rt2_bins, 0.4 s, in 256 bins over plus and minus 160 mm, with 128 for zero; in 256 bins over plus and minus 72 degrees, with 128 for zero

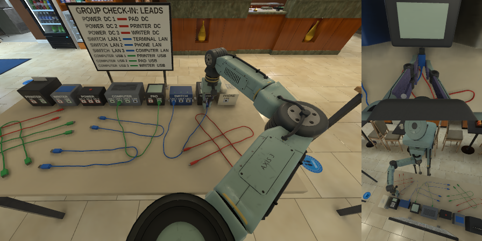R 791 -144 848, 3 0 -100, 2 -100 0, 15. Base. Head 0 46. Camera 237 0 1293, 70 0 -72, 0 -100 0

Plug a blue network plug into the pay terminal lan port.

0 136 129 128 128 128 128 255 128 128 128 128 128
